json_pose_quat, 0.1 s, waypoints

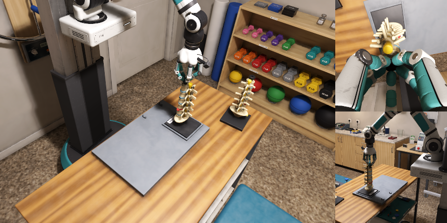R 579 30 309, -1 0 -100, -96 -29 1, 16, tips 0 -15 143, 16 -6 144, 10 13 144, -10 14 144, -16 -6 145. Base. Camera 943 -790 921, -35 65 -68, 84 54 8
{"arm": {"position": [0.579, 0.030, 0.309], "rotation": [0.002, 0.802, -0.597, -0.002], "gripper": 0.016, "thumb": [0.000, -0.015, 0.143], "index": [0.016, -0.006, 0.144], "middle": [0.010, 0.013, 0.144], "ring": [-0.010, 0.014, 0.144], "little": [-0.016, -0.006, 0.145]}, "base": [0.000, 0.000, 0.000]}

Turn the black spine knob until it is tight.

{"arm": {"position": [0.579, 0.030, 0.307], "rotation": [0.000, 0.818, -0.575, -0.001], "gripper": 0.020, "thumb": [0.000, -0.022, 0.146], "index": [0.019, -0.006, 0.145], "middle": [0.012, 0.016, 0.145], "ring": [-0.012, 0.017, 0.145], "little": [-0.019, -0.006, 0.145]}, "base": [0.000, 0.001, 0.000]}
